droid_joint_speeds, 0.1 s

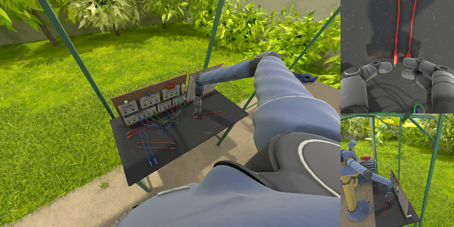R joints 85 53 -124 76 -57 9 -48, 740 -581 42, -10 3 -99, -95 28 10, 24, tips 0 -24 159, 15 22 160, -15 22 160. Torso joints 921. Base. Head -23 49. Camera 129 -41 914, 60 -26 -76, -40 -92 0

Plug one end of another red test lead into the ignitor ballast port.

[-0.04, 0.00, -0.01, -0.05, 0.04, 0.01, -0.04, 0.84, 0.000, 0.000, 0.000, 0.000, 0.000, 0.000, 0.000, 0.000, 0.000, -0.001, 0.000, 0.000, 0.00, 0.00, 0.00]
